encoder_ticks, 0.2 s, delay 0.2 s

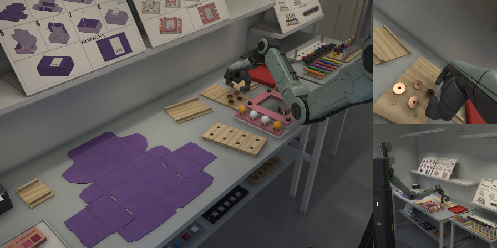R joints 68 36 76 18 -79 -28, 414 -621 834, 1 -1 -100, 78 -62 1, 21, tips 22 28 128, 22 84 131, 8 52 89, -13 48 80. Torso joints 561. Base. Camera 459 813 1623, 11 -82 -57, -99 -12 -2
2825,2459,2910,2255,1154,1728,21,22,28,128,22,84,131,8,52,89,-13,48,80,561,0,0,2048

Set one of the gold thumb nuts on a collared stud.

2825,2446,2882,2258,1194,1714,21,22,28,128,22,84,131,8,52,90,-13,48,80,561,0,0,2048
